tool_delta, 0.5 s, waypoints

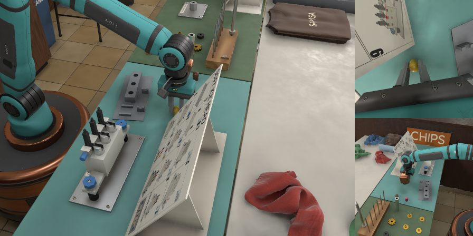R 1 749 799, 0 100 0, -97 0 26, 22. Camera 1572, 0 70 71, 100 0 0

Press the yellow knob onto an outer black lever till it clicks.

R520509433500500511478
